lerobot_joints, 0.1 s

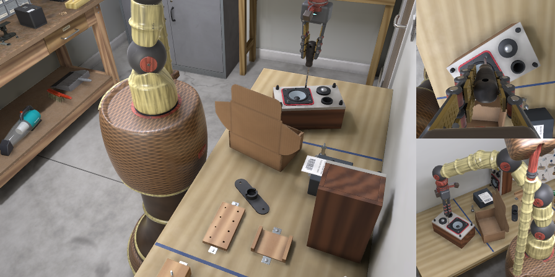R joints -36 10 26 86 0 58 -47, 496 341 271, -1 -1 -100, 99 -12 -1, 29. Torso joints 290. Base. Camera 692 -876 935, -35 66 -66, 91 41 -7
{"j1.pos": -36.3, "j2.pos": 10.4, "j3.pos": 25.9, "j4.pos": 86.0, "j5.pos": -0.3, "j6.pos": 58.3, "j7.pos": -46.7, "grip.pos": 22, "t1.pos": 289.9, "forward.pos": 0.0, "left.pos": 0.0, "turn_left.pos": 0.0}

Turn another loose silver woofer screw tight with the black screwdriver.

{"j1.pos": -36.4, "j2.pos": 10.5, "j3.pos": 26.5, "j4.pos": 86.5, "j5.pos": -0.3, "j6.pos": 57.2, "j7.pos": -15.6, "grip.pos": 16, "t1.pos": 289.4, "forward.pos": 0.0, "left.pos": -0.1, "turn_left.pos": 0.0}
